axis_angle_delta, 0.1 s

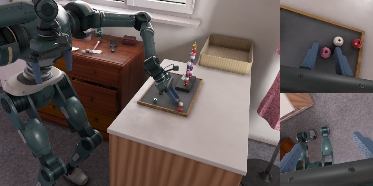R 363 -205 302, 0 0 -100, 0 -100 0, 110. L 577 308 33, 62 18 -76, 28 -96 0, 33. Base. Camera 991 -664 685, -46 72 -52, 82 56 5

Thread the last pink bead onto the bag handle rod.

right position: 0.0 0.0 0.0
left position: 0.0 0.0 -0.4
base: 0.0 0.0 0.0
